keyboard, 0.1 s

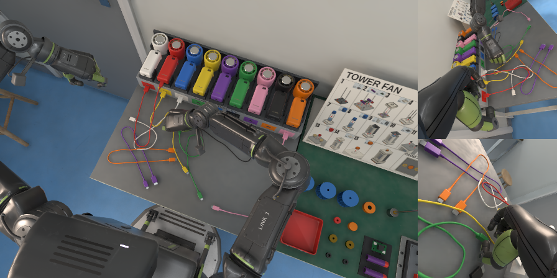R -104 931 349, 2 97 23, -100 2 1, 12, tips 17 28 106, 18 66 107, 7 43 73, -10 40 65, -21 39 59. L -349 729 411, 1 100 0, -100 1 7, 26, tips 16 -19 106, 16 -75 107, 6 -44 74, -10 -40 66, -21 -39 59. Base. Camera 951, 1 95 32, 100 -1 0

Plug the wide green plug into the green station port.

R> f6 x4 little 0 0 1
